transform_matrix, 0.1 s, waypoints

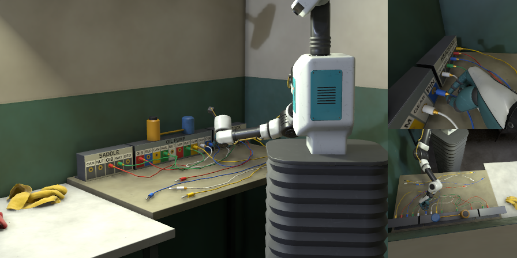R 364 -734 869, 52 -46 -72, -67 -74 0, 0, tips 15 37 123, 17 54 124, 6 44 73, -10 41 65, -21 39 59. Base. Camera 237 1723 1442, 9 -98 -20, -100 -9 -1
matrix: 0.535 -0.670 0.515 0.364 -0.483 -0.743 -0.464 -0.734 0.693 -0.001 -0.721 0.869; gripper: 0.000; thumb: 0.015 0.037 0.123; index: 0.017 0.054 0.124; middle: 0.006 0.044 0.073; ring: -0.010 0.041 0.065; little: -0.021 0.039 0.059
base: 0.000 0.000 0.000

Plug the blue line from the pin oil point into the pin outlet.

matrix: 0.536 -0.669 0.515 0.367 -0.488 -0.743 -0.458 -0.736 0.689 -0.005 -0.724 0.870; thumb: 0.018 0.058 0.115; index: 0.020 0.033 0.115; middle: 0.006 0.044 0.071; ring: -0.010 0.041 0.062; little: -0.020 0.039 0.057
